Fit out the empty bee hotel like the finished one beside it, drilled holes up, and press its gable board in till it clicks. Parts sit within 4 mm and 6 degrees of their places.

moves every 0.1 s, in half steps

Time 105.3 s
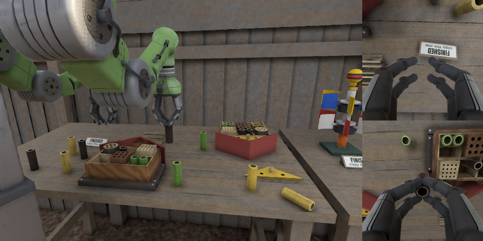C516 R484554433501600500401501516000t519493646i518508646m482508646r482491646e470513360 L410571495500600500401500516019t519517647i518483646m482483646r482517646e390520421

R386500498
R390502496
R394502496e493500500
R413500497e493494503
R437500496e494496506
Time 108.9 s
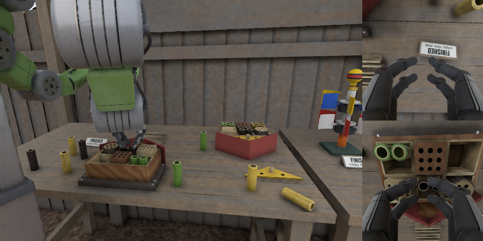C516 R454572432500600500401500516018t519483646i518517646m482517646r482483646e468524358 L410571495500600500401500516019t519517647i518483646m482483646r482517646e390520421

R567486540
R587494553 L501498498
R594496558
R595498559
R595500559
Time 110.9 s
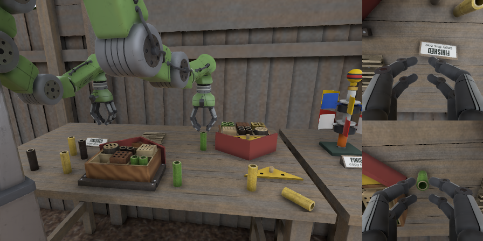C516 R521574475500600500401500516023t519481646i518519646m482519646r482481646e491509404 L410571495500600500401500516019t519517647i518483646m482483646r482517646e390523421

hold
R499508497
R499520497t500502499i500496499m500497499r500503499
R499528497t500501500i500498500m500499500r500501500
R501528498t500504501i500496501m500496501r500504501
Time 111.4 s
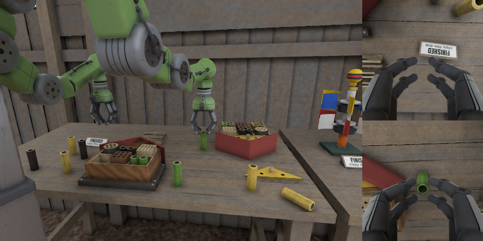C516 R521578475500600500401500516020t519482646i518517646m482518646r482482646e491510404 L410571495500600500401500516019t519517647i518483646m482483646r482517646e390523421

R501520498t500503501i500497501m500497501r500503501
R499510497t500504500i500496500m500496500r500504500
Rt500505500i500494500m500495500r500505500
Rt500505500i500494500m500495500r500505500
Rt500505500i500495500m500495500r500505500
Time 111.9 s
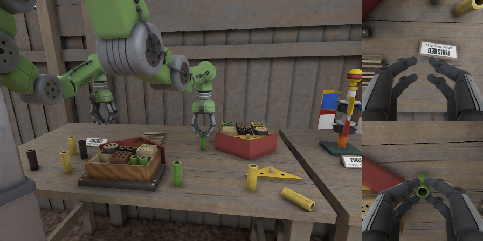C516 R521580475500600500401500516006t519489647i518511647m482511647r482488647e491511404 L410571495500600500401500516019t519517647i518483646m482483646r482517646e390523421

Rt500505500i500494500m500495500r500505500
Rt500505500i500494500m500495500r500505500
R501490498t500499500m500500499r500506500
R501472498t500503499i500495498m500496498r500504498
R499446497t500504498i500495497m500494497r500505497
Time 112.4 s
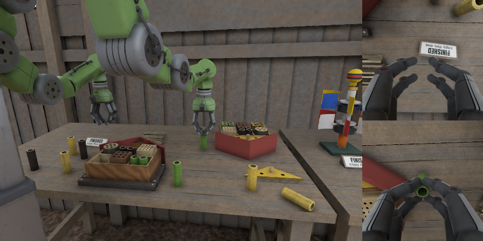C516 R522577475500600500401500516000t519491647i518507648m482510647r482492647e491511404 L410571495500600500401500516019t519517647i518483646m482483646r482517646e390523421

R499422497t500506498i500495497
R493410493t500504498r500505498
R485410483
R466424465
R445446442
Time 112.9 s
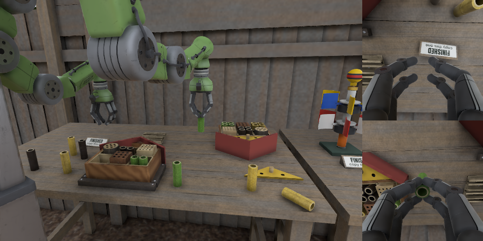C516 R517557471500600501401500516000t519493646i518507647m482508646r482492647e489506401 L410571495500600500401500516019t519517647i518483646m482483646r482517646e390523421

R428470425
R419486417
R418496414
R416502413
R415502414
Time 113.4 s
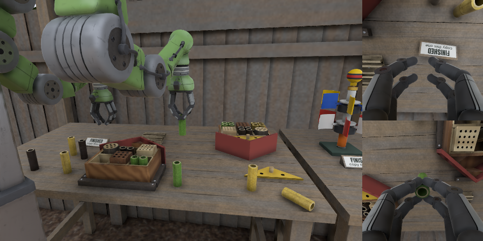C516 R497554450501600501401500516000t519493646i518507647m482508646r482492647e477511380 L410571495500600500401500516019t519517647i518483646m482483646r482517646e390523421

R417502415
R416502413
R416502413
R420502415
R424502420
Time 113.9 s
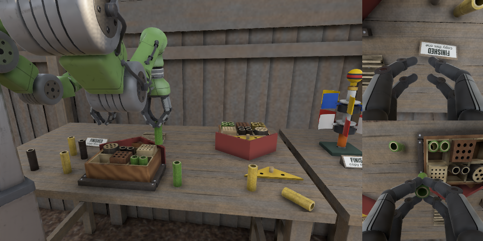C516 R476554429501600501401500516000t519493646i518507647m482508646r482492647e469514357 L410571495500600500401500516019t519517647i518483646m482483646r482517646e390523422

R433502431
R452502449
R471502468
hold
hold
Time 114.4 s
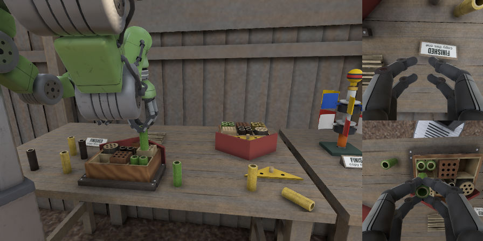C516 R467554420500600500401500516000t519493646i518507647m482508646r482492647e469514346 L410571495500600500401500516019t519517647i518483646m482483646r482517646e390523422

R499500497
hold
R499506497
R499516497e500504493
R498526496501498498500
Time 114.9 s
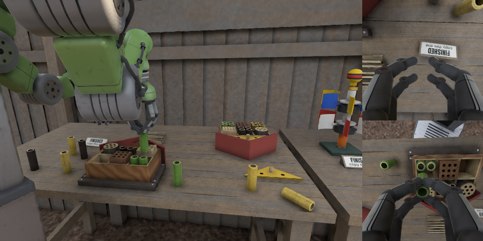C516 R467556420500600500401500516000t519493646i518507647m482508646r482492647e469515346 L410571495500600500401500516019t519517647i518483646m482483646r482517646e390523422

R499530497
R499532497503500499500
R501536498
R501544498
R501552498
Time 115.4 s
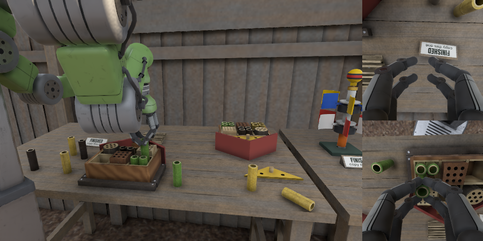C516 R467566420501600501401500516000t519493646i518507647m482508646r482492647e469520344 L410571495500600500401500516019t519517647i518483646m482483646r482517646e390523422

R502550497
R504540498
R504524498t499502499i500496498m500496499r500504498
R499512497t499498500i500501499m500501500r500499499
R499504497t499493500i500507500m500506500r500494500
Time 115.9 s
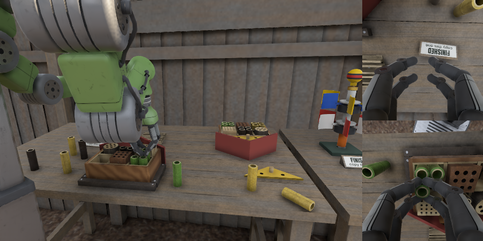C516 R468574420500600501401500516000t519491646i518508646m482509647r482490646e469524343 L410571495500600500401500516019t519517647i518483646m482483646r482517646e390523422

Rt500492500i500509500m500507500r500493500
Rt500492500i500509500m500507500r500493500
Rt500496500i500508500m500504500r500496500
Rt500499500i500506501r500499500
hold
Rt500501500
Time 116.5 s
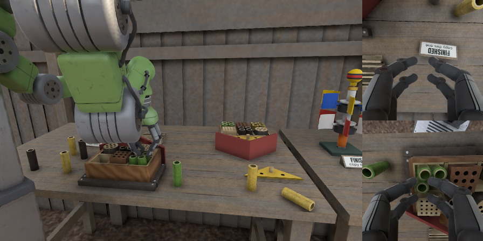C516 R468574419500600501401500516019t519483646i518518646m482516646r482484646e469524343 L410571495500600500401500516019t519517647i518483646m482483646r482517646e390523422

hold
R502490497i500501501
R506478494t500497500i500504501m500502500r500497500
R529476486500500500500i500502500m500503500
R555486472i500500499
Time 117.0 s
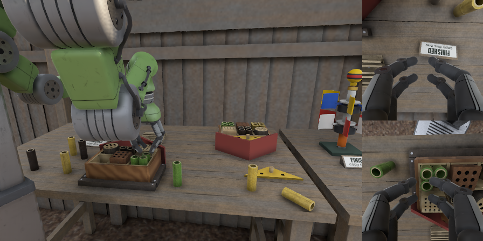C516 R472571418500600501401500516023t519481646i518520647m482518646r482482646e469522342 L410571495500600500401500516019t519517647i518483646m482483646r482517646e390523422

R576496462m500501500
R586500459i500499500
R583502459498500499500
R576504462
R553512475498500499500
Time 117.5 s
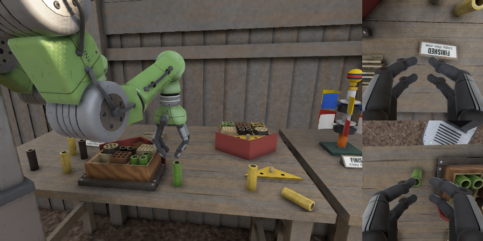C516 R492571408500600501401499516023t519481646i518519647m482519646r482481647e463520338 L410571495500600500401500516019t519517647i518483646m482483646r482517646e390523422

R529520486
R511516495
hold
R499500497
hold
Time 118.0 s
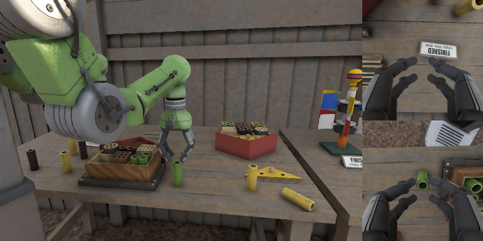C516 R494574407500600500401500516022t519481646i518519647m482519646r482481647e461521338 L410571495500600500401500516019t519517647i518483646m482483646r482517646e390523422

R499500497t500501500i500498500m500499500r500501500
R500510500i500497499m500497499r500503499
R500524500t500502500i500495499m500496499r500504499
R498530499t500503500i500497500m500497500r500503500
R499530497t500504501i500496501m500497501r500503501
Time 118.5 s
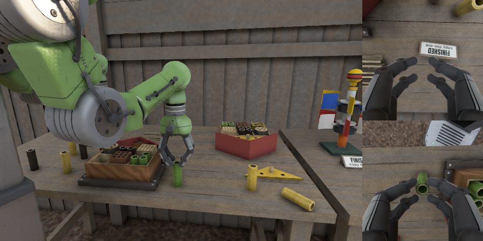C516 R494579407500600500401500515016t519484646i518515646m482516646r482484646e461522338 L410571495500600500401500516019t519517647i518483646m482483646r482517646e390523422

R499518497t500504501i500496501m500497501r500503501
R498508499t500505500i500495500m500496500r500504500
Rt500506500i500494500m500495500r500505500
Rt500506500i500494500m500495500r500505500
Rt500506500i500494500m500495500r500505500
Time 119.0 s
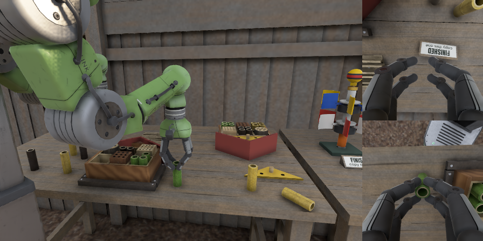C516 R494581407500600500401500516002t519491647i518509647m482510647r482489647e461523338 L410571495500600500401500516019t519517647i518483646m482483646r482517646e390523422

Rt500501500m500500499r500506500
R501498498t500502499i500497499m500498499r500504499
R501486498t500505498i500494497m500494498r500505498
R499468497
R499444497i500494497
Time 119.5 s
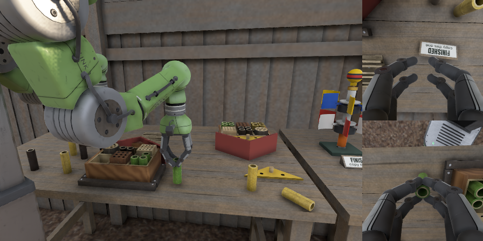C516 R494576407500600500401500516000t519493647i518507647m482509647r482491647e461522338 L410571495500600500401500516019t519517647i518483646m482483646r482517646e390523422

R498426499
R492416502
R481416507
R460430517
R434446526
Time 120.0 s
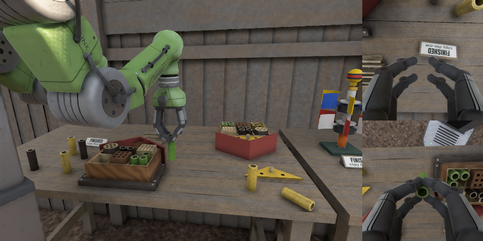C516 R489557410500600501401500516000t519494647i518507647m482509647r482491647e463515339 L410571495500600500401500516019t519517647i518483646m482483646r482517646e390523422

R416470532
R403488536
R403498536
R410500534
R429502527
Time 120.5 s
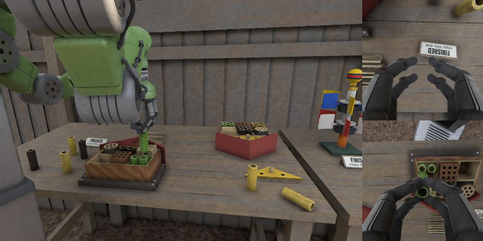C516 R466554419501600500401501516000t519494647i518507647m482509647r482491647e469516345 L410571495500600500401500516019t519517647i518483646m482483646r482517646e390523422

R451500520
R474500509
R490500501
hold
hold
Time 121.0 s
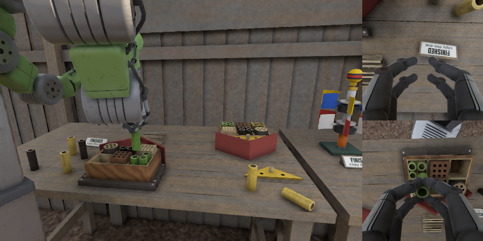C516 R461554421500600500401500516000t519494647i518507647m482509647r482491647e470517348 L410571495500600500401500516019t519517647i518483646m482483646r482517646e390523422

R500510500501500498500
R500522500502502497500
R500528500502500497500
R499530497502500497500
R499534497
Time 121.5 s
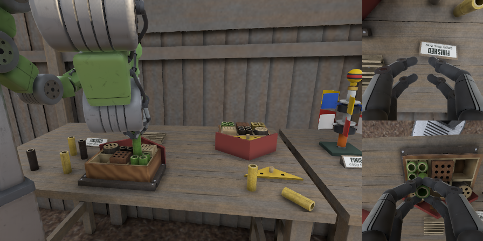C516 R461561421503600501401502516000t519494647i518507647m482509647r482491647e470521348 L410571495500600500401500516019t519517647i518483646m482483646r482517646e390523422

R499542497
R498548499
R498552499
R499546497500500500500
R499534497r500505498
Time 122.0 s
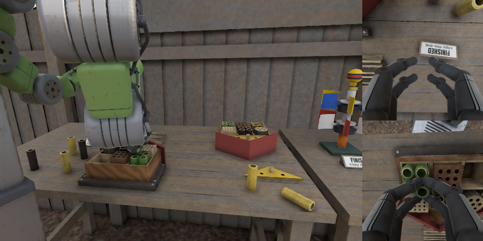C516 R461573421503600501401503516000t519494647i518507647m482509647r482491647e470527346 L410571495500600500401500516019t519517647i518483646m482483646r482517646e390523422

R499518497t499500499i500498499m500498499r500502498
Rt499495499i500504499m500503499r500497499
R499502497t499491500i500509500m500507500r500494500
Rt500492500i500510500m500507500r500494500
R501500498t500493501i500509501m500506501r500494500
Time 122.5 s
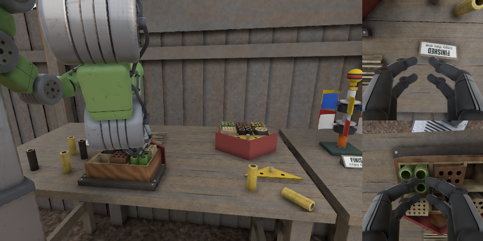C516 R461574421503600501401502516014t519485647i518514646m482515646r482485647e470528346 L410571495500600500401500516019t519517647i518483646m482483646r482517646e390523422

R501500498m500502500r500497500
Rt500499500i500501500r500499500
Ri500499500
Rt500501500
hold
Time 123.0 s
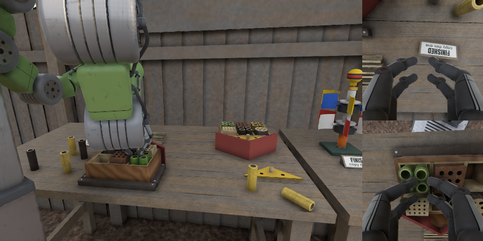C516 R461574421503600501401502516017t519484647i518516647m482516646r482483647e470528346 L410571495500600500401500516019t519517647i518483646m482483646r482517646e390523422

hold
R499490497
R499480497
R498474499498500503500
R500476500497500505500
hold
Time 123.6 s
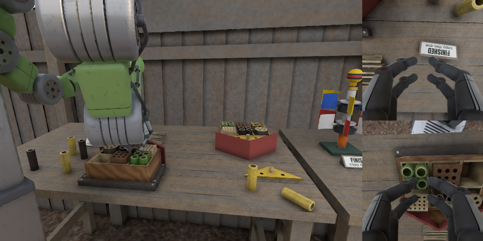C516 R461570421501600500401501516016t519484647i518516647m482516646r482484647e470526347 L410571495500600500401500516019t519517647i518483646m482483646r482517646e390523422

R499494497
hold
R499498497502500501500
hold
hold
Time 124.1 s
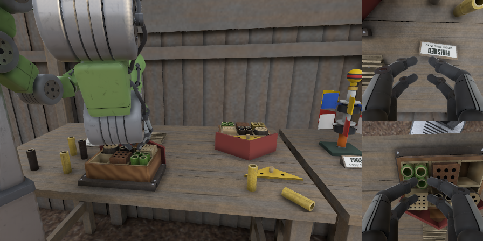C516 R461569421500600500401500516016t519484647i518516647m482516646r482484647e470526347 L410571495500600500401500516019t519517647i518483646m482483646r482517646e390523422

B500500501
B497499507
B492496518
R499500497 B485492533
B479488546
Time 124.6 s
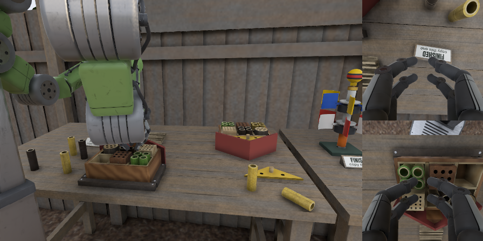C516 R458570421500600500401500512016t519484647i518516647m482516646r482484647e470526346 L403571492500600500401500512019t519517647i518483646m482483646r482517646e387522417

B474485557
B471483566
B468481573
B466479578
B465479580
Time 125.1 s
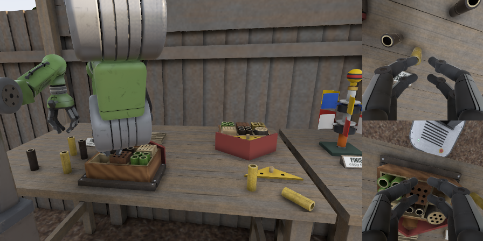C516 R443570410500600500401500488016t519484647i518516647m482516646r482484647e474526342 L374571466500600500401500488019t519517647i518483646m482483646r482517646e376523391

B466479579
B467480577
B469481571
B473484562
B477487552
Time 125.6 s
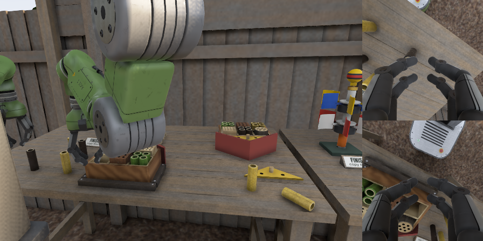C516 R431569396500600501407500462016t519484647i518516647m482516646r482484647e478526338 L349570432500600500407500462019t519517647i518483646m482483646r482517646e371523360

B482490540
B488494527
B495497513
hold
hold
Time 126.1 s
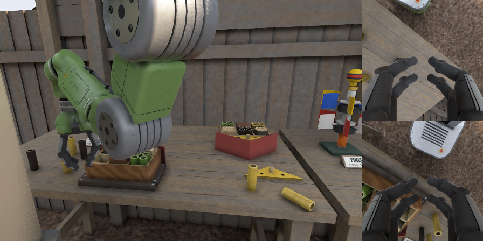C516 R428569391500600501411500454016t519484647i518516647m482516646r482484647e480526337 L344570420500600500411500454019t519517647i518483646m482483646r482517646e371523350

hold
hold
hold
R515498510t500498500i500501500m500502500r500499500 L520496499500512500500t500502500i500498500m500498500r500502500
R530500527500498500500t500493500i500507500m500507500r500493500 L540498505500524500500
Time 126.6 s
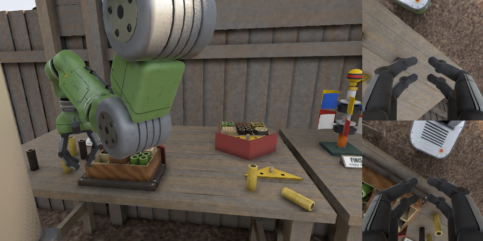C516 R429569393500600500411500454016t519484647i518516647m482516646r482483647e480526337 L345570421500600500410500457019t519518647i518483646m482483646r482518646e371523350

R550500551t500487500i500513500m500513500r500488500 L569500512500530500500
R565500568500498500500r500489500 L590500517500530500500
R576500577 L605498520500528500500
R581500581501498498500 L609498520501528498500
R581500583 L610498519501530498500
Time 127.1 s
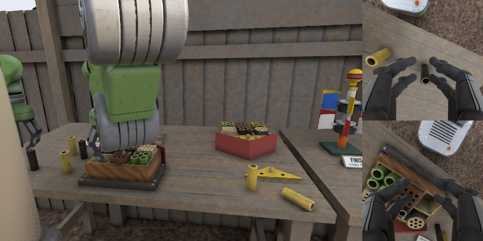C516 R445570409499600499412499453042t519471647i518529647m482529646r482471647e475525341 L367571425499600500402499482022t519519647i518481646m482481646r482519646e375522350

R584498583503498499500 L609496520501530498500
R590500575503498499500 L605498520501528498500
R595500566 L597502517501528498500
R604498550501498498500 L567512511501530498500
R609498535 L535520505499528497500
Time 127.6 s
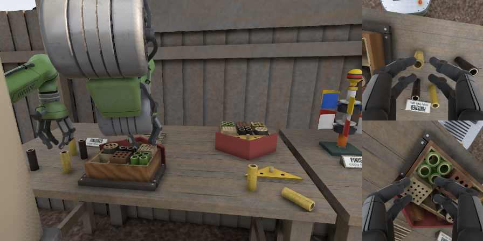C516 R469570428499600500413499452042t519471647i518529647m482529646r482471647e474523353 L392571430499600500400499508022t519519647i518481646m482481646r482519646e379522355

R614498514501498498500 L513516499499518497500
R613498496502498497500 L504506498
R612498476502498497500
R610498461501498498500
R607498451
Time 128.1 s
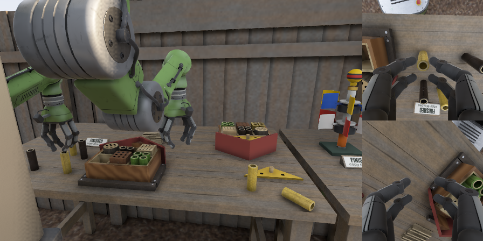C516 R498570426499600501413499450042t519471647i518529647m482529646r482471647e477522353 L393574430500600500401500516022t519519647i518481646m482481646r482519646e379523355

R607500449499498497500
R607500449499498497500
R606500450499498497500e514486500
R606500450499498497500 Le501506503
R607498449
